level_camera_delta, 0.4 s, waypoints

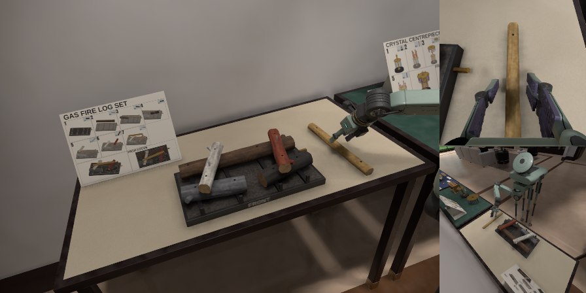R 392 644 916, -18 83 53, 95 0 32, 54. Base. Camera 711, -7 57 82, 99 12 0

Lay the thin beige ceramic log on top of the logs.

R500536499500500499500
